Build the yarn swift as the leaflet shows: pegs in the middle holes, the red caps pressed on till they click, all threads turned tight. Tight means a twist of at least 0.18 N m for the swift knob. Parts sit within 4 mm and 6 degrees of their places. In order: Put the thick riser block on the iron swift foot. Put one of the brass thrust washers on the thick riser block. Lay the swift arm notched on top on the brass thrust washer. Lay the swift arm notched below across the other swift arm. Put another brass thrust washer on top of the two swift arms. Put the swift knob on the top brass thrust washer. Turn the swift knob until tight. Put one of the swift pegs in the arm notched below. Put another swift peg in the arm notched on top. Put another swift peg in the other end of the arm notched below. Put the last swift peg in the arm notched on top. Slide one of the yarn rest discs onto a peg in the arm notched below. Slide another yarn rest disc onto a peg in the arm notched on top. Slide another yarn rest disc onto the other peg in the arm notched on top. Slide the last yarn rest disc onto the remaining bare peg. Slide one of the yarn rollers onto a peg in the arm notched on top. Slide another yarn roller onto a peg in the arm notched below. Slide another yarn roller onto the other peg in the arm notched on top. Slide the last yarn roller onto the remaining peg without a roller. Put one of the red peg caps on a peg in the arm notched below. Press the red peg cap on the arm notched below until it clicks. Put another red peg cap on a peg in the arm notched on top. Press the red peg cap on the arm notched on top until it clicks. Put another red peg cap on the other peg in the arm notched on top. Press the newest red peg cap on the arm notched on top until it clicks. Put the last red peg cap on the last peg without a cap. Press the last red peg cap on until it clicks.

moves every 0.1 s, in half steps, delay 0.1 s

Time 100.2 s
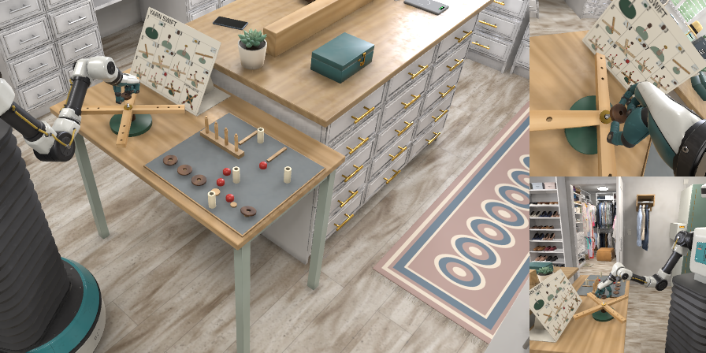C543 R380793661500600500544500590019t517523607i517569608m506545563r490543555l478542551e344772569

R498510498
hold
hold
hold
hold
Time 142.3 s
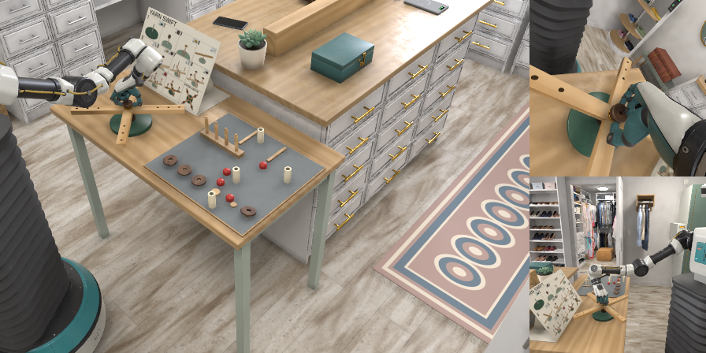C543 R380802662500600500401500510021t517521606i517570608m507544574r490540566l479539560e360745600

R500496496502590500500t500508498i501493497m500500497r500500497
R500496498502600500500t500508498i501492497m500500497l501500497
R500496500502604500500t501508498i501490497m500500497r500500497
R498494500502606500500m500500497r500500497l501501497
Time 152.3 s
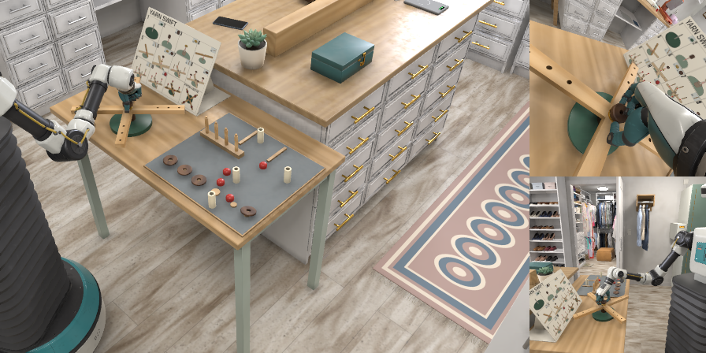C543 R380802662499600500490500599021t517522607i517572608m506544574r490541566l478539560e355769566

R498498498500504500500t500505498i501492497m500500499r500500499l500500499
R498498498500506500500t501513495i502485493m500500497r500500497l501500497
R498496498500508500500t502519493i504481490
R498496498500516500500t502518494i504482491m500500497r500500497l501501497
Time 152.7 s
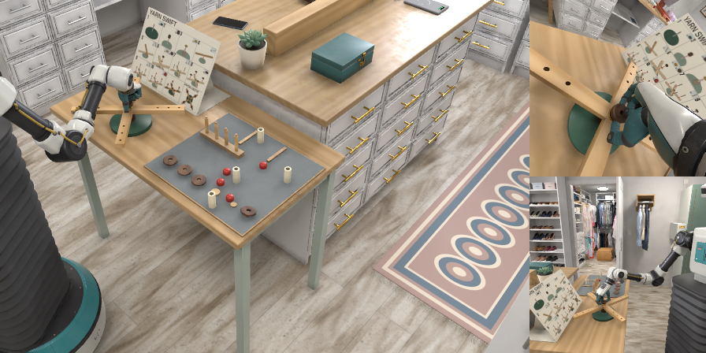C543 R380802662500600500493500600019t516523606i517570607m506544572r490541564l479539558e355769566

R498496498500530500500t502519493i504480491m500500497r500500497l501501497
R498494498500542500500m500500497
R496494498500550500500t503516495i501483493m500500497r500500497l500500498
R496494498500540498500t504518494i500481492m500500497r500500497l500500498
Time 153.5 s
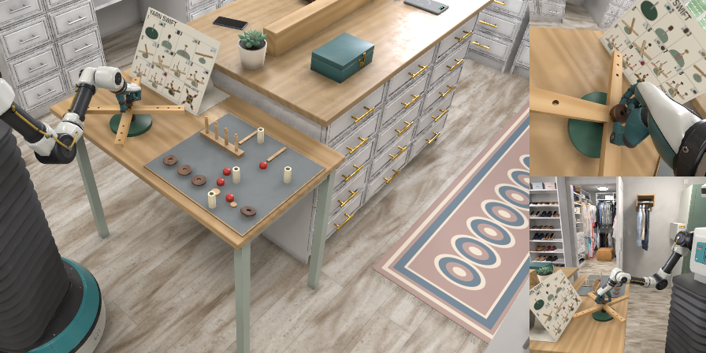C543 R380802662500600500529500596017t512524606i517569607m506544565r490541557l479541552e346773567

Rt505514495i502486495m500501499
Rt502504499i501496499m500500501
Rt500499500i500501500r500500501
Rt499496501i499503500
Rt499494501i499505500m500500501l500499501
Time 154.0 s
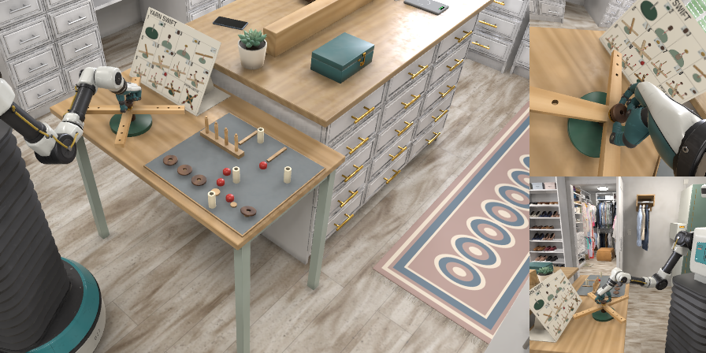C543 R380802662500600500529500596020t512523606i517571607m506544564r490541557l479541552e346773567

Rt500493501i499506500m500499505r500499504
Rt502496500i499505500m500500506l500499505
Rt503499499i500502500m500500506
Rt503500499m500500505r500500502
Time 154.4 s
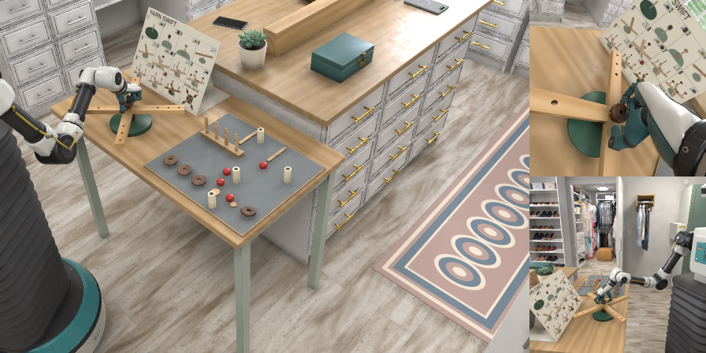C543 R380802662500600500529500596029t513516607i516578607m506543569r491540561l478540555e346773567

Rt502500500m500500504r500500502l500500502
Rl500500502
Rr500500502
Rr500500502
Rl501500501
Rr499500502l501499501
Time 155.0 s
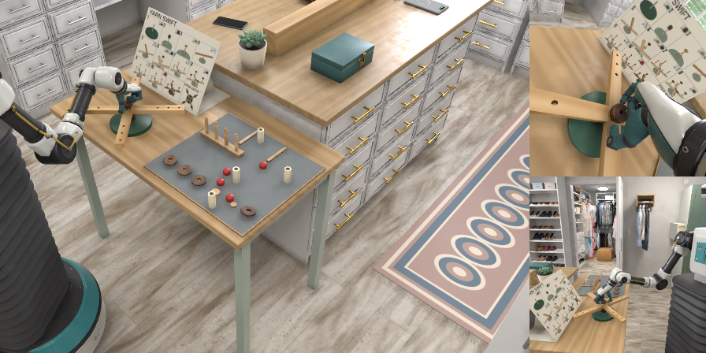C543 R380802662500600500529500596029t516516607i516577607m506543574r491540565l478540559e346773567

Rt501505499i500495500
R498496500500502500500
R498496498500504500500t501505499i501495500
R498496498500504500500t500503500i500495500
R498498498500504500500i500495500
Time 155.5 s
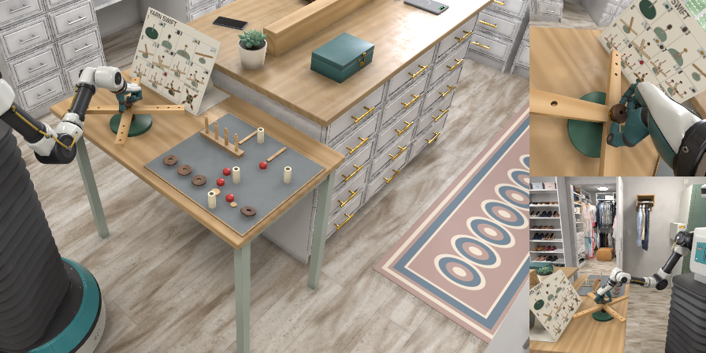C543 R380802662500600500530500595022t517521606i517573607m506543574r490540566l479539560e345773567

R498498500500504500500t500499500i500499500
R498498498500506500500t500505498i501493497m500500499r500500499l500500499
R498498498500506500500t501513496i502486494m500500497r500500497l500500497
R498496498500510500500t502520494i504481491l501500497
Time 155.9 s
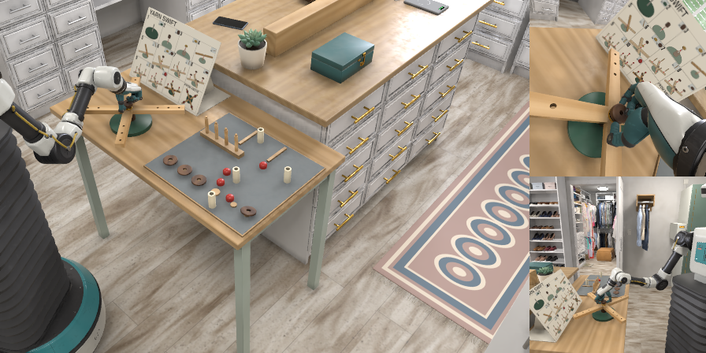C543 R380802662500600500533501594021t516521606i517571607m506544574r490540566l479539559e345773567

R498496498502522500500t502518495m500500497r500500497
R498496498502536498500t503520493i503480491m500500497r500500497l501501497
R496496498500554498500t504520493m500500497
R498496498500564498500m500500497r500500497
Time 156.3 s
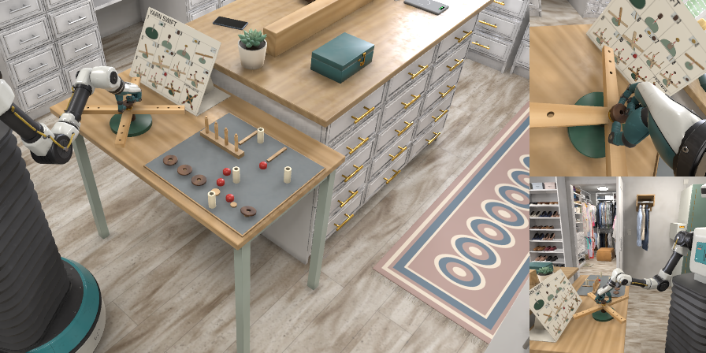C543 R380802662499600500547500588018t514523606i518569607m506544570r490540562l479539556e341774568

R496496498500546500500m500500497r500501497l500500498
hold
Rt507520493m500500497r500501498l500501498
hold
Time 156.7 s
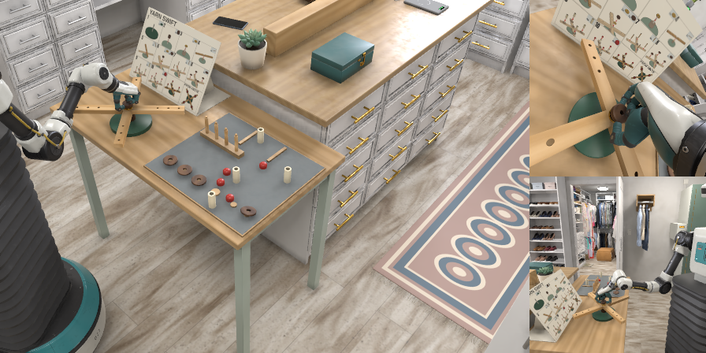C543 R380802662500600500571500570017t512524606i517569607m506544566r490540559l479540553e334774573

hold
R498496498500518498500m500501498r500501498l500501499
R498496498500534500500
R498496498500536500500
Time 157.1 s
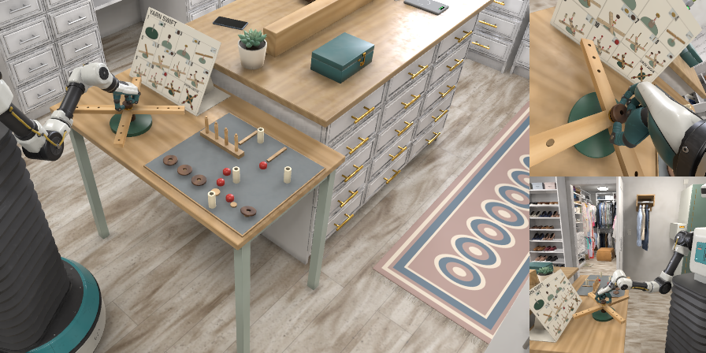C543 R380802662500600500574500568017t512524606i517569607m506544564r490541557l478541552e333774573

R496496498500526500500t508520492i504481492r500502499
hold
R498496498500506498500
hold
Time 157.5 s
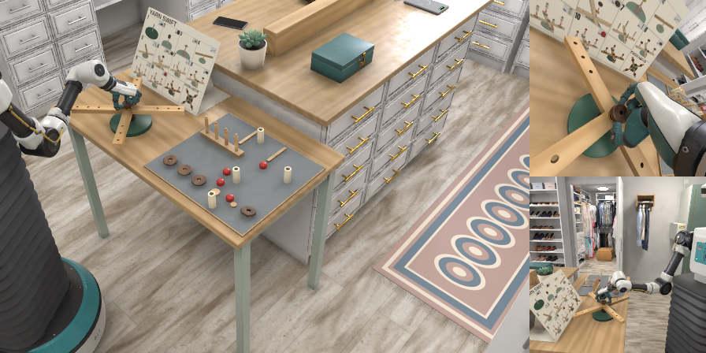C543 R380802662500600500584501554018t513524606i519569607m506545563r490543556l478542551e331773576

hold
Rt507515495i500484493
Rt502505499i499494499
Rt500499500i500501500
Rt500497500i501503500
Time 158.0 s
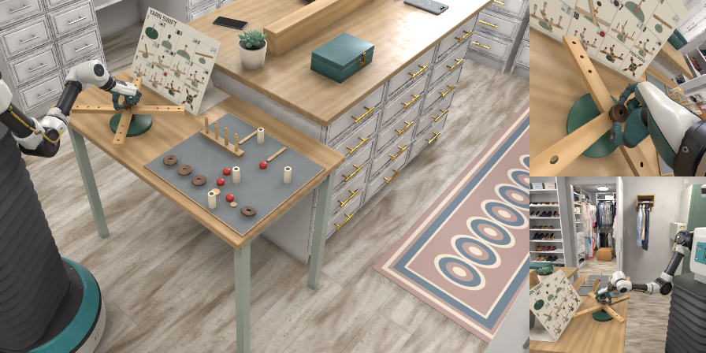C543 R380802662500600500585500553018t513524606i520569607m506545563r490543556l478542551e330773576

Rt500495500i501504499
Rt501492501i499507500m500499505r500498504l500499501
Rt502494501i497506500m500498507l501498505
Rt503498500i497503500m500499509r500498507l500499504
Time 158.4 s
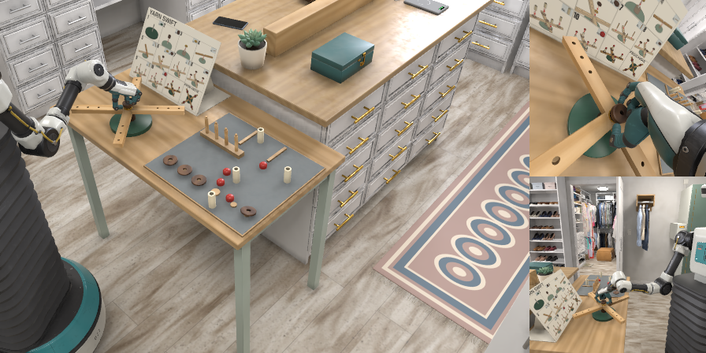C543 R380802662500600500585500553026t512519607i520574607m506544563r490543556l478541551e330773577

Ri497500500m500500506r500500504l500499503
Rm500501504r500500502l500500502
Rt501500500r500500502
Rm500500502l500500502
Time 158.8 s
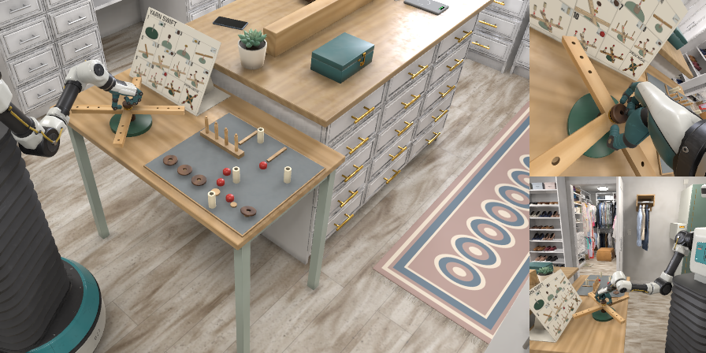C543 R380802662500600500585500553029t515516607i516577607m506543573r490541562l478540556e330773577

Rm500500501
Rr500500502l500500502
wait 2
R498488498r500499501l501499501
R498474498
R498464500
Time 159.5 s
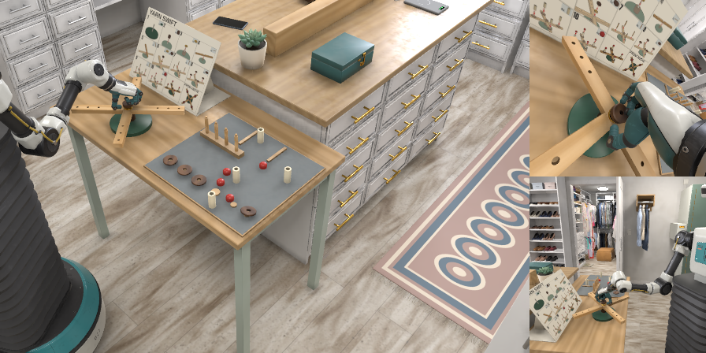C543 R380801662500600499585500553029t516516607i516577607m506544574r490541566l478540559e330773577

R498468500
R498478500
hold
hold
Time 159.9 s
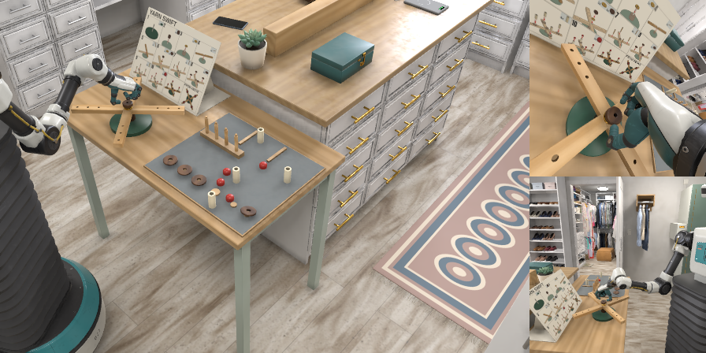C543 R380796662500600500585500553029t516516607i516577607m506544574r490540566l479539560e331773578

R498496498
hold
Ri500501501
Rt501498506i500505508m500500507
Rt502490513i502514515m499505525
Rt501480516i502523515m498529545
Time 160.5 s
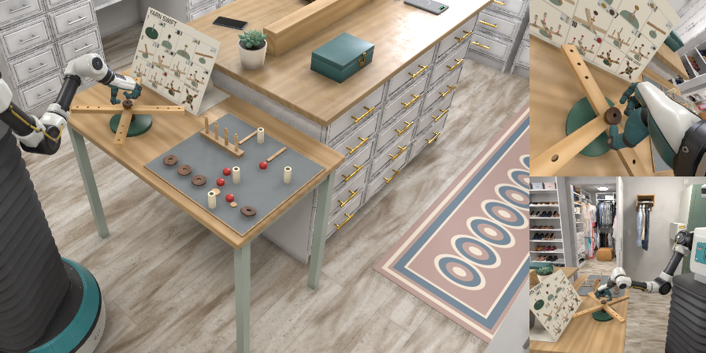C543 R380796662500600500585500553032t516515610i516581613m506543578r490540566l479539560e331772578

Rt498476510i506521508m496552542
Rt498483503i506509502m500550524
Rt499491500i505504500m502534508
Rt499496499m503519500
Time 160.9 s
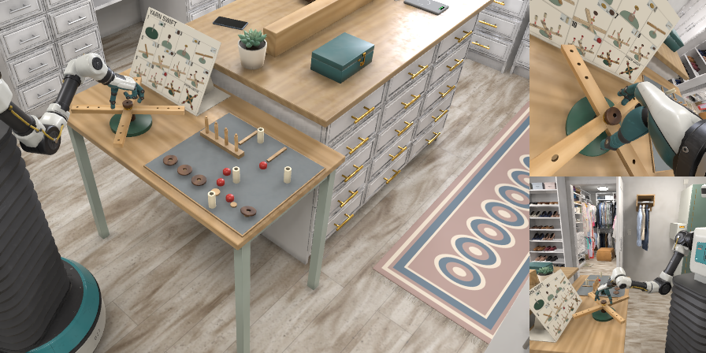C543 R380796662500600500585500553093t516490623i522603625m504594626r490540566l479539560e331772578

Rm502510500
hold
R498498498t500508502i500495501m501496500
R498500498t500509502i500495501
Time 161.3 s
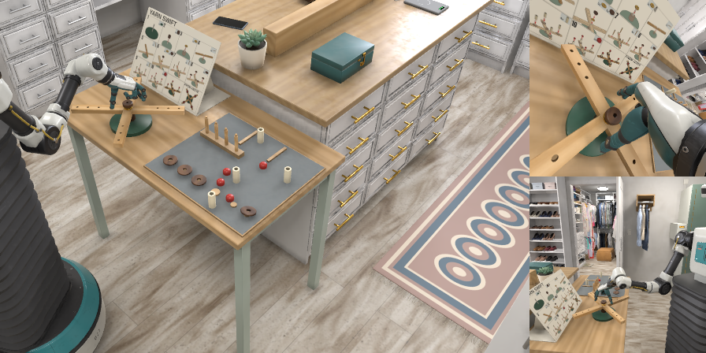C543 R380796662500600500585500553096t515488623i524604625m506606626r490540566l479539560e331772578

R498502500t500509501
R498504500i500501499m500496500
R498504500t500503500i501504498m500496500
R498502498t500504500m500496500
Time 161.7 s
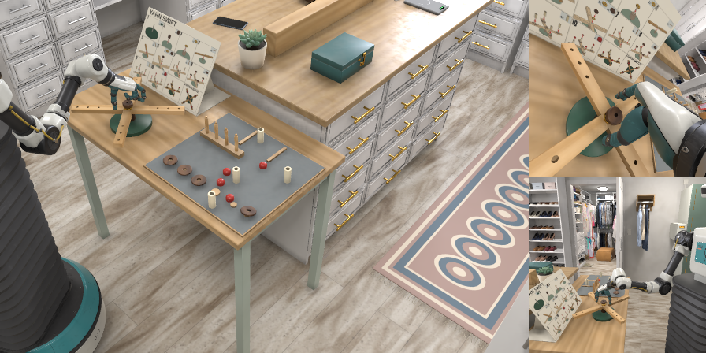C543 R380797662500600499585500553084t515498624i523595627m507600626r490540566l479539560e331773578

Rt500505500i501509498m500496500
Rm500496500
Rt500504500i500507498m500496500
Rt500504500m500495500
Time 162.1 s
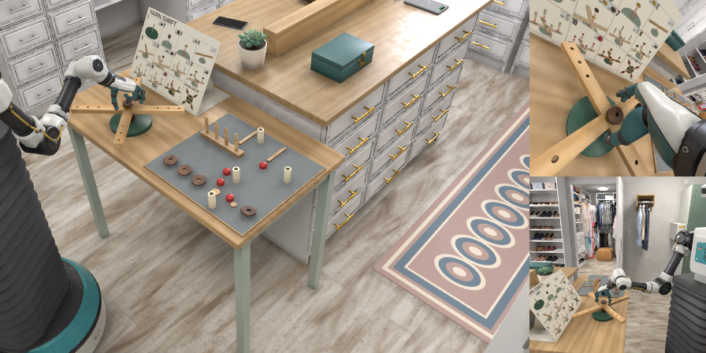C543 R380798662500600499585500553079t515503625i524601626m507595626r490540566l479539560e331773578

Rt500504500m500495500
Rt500504500m500495500
Rt500504500m500495500
Rm500495500
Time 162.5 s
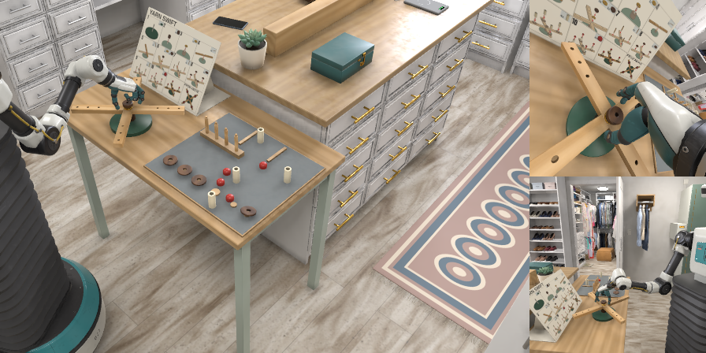C543 R380797662500600500585500553073t515508625i524602626m506589626r490540566l479539560e331773578

Rt500503500m500495500
Rt500503500m500495500
Rt500503500m500495500
Rt500503500m500495500
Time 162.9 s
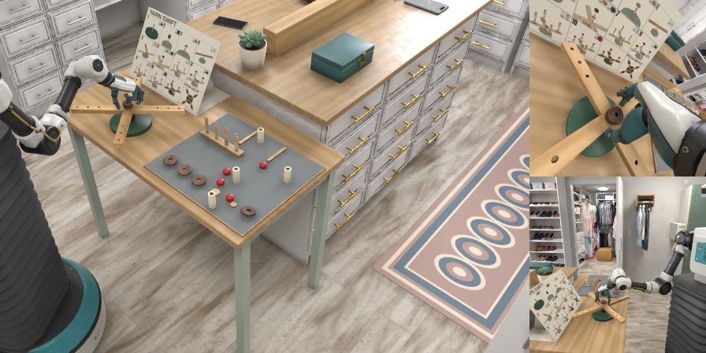C543 R380797662500600500585500553066t515511625i524602626m506583626r490540566l479539560e331773578

Rt500503500m500495500
Rm500494500
Rt500503500m500494500
Rt500497500m500494500
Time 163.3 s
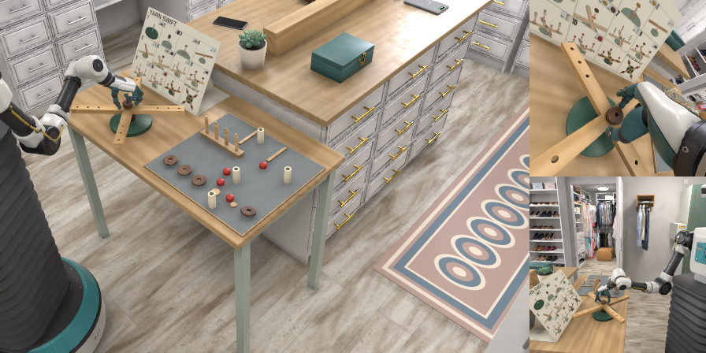C543 R380797662500600500585500553060t515514625i524602626m506576626r490540566l479539560e331773578

Rm500494500
Rm500494500
Rm500494500
Rt501500500m500499500
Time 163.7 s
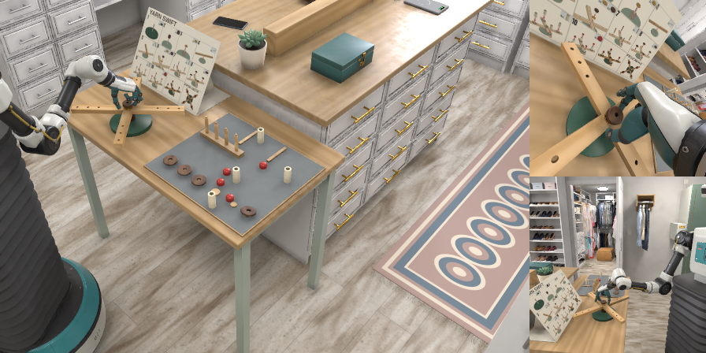C543 R380797662500600500585500553059t515512625i524602626m506569626r490540566l479539560e331773578

Rt501511499i500496501m500495497r500500499l500500499
Rt502525496i499489503m499489495r500500497l500500497
Rt503536490i499482503m499483492l501500497
Rt502530491i499486502m499483493r500500497
Rt502530490i500487500m499479492r500500497l501501497
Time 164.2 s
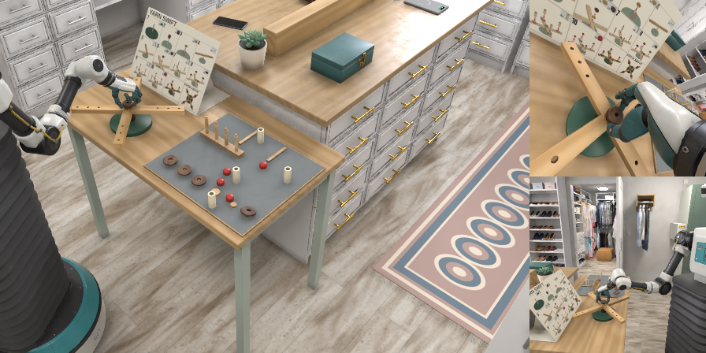C543 R380798662500600499585500553042t516523623i523591628m506568625r491540564l479539557e331773578

Rt502529490i500492498m500477491
R500496502t502530490i500494498m500476491r500500497
Rt503534488i500494498m500472490r499500497l500500498
Rt502539485i500490496m498466488l500500498
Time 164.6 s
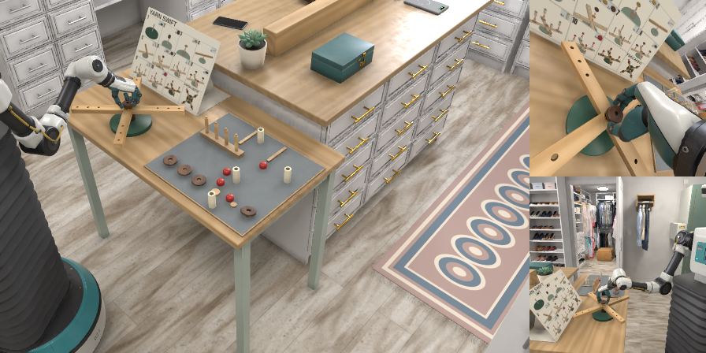C543 R380798661500600499585500553033t517524624i522576627m507568625r491540561l479540554e331773577

Rt502540485r500501497
Rt502540484i500495498m503468486r500501498l500501498
R498498504502504502500
R496500504502516502500i499498500m499469484r499501499
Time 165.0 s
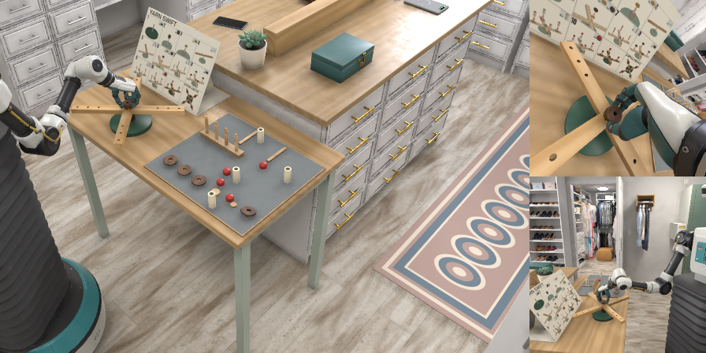C543 R380797661501600499585500553028t518524625i523571624m505564629r490540557l479540552e331773577

R494500504500526502500
R492500505500532502500r500502499l500501500
R492500505500534502500
R494500504500532502500
